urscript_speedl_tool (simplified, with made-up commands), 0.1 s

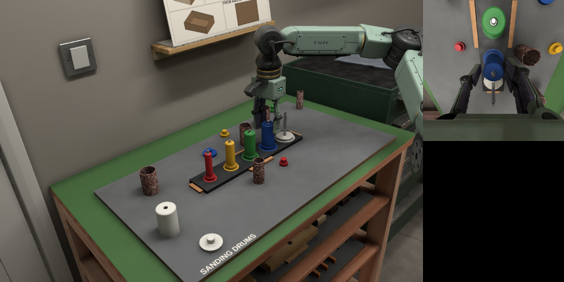R 131 482 956, 0 100 0, -65 0 76, 50. Base. Camera 579, -4 48 88, 100 7 0

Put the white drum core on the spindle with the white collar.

speedl(in_tool([0.007, -0.001, -0.080, 0.00, 0.00, 0.00]), a=5)
rq_move(149)
set_base([0.000, 0.000, 0.00])
